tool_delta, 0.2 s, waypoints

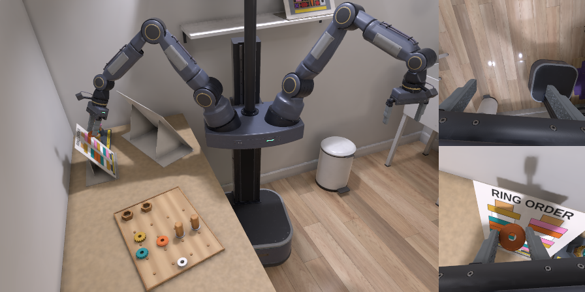R -603 706 1174, -36 87 -34, -67 1 74, 42. L 644 610 1001, 0 100 0, -100 0 -8, 110. Base. Camera 1730, -3 57 82, 100 5 0

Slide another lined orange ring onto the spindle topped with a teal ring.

R490554489494500508490 L500500500 B500500500
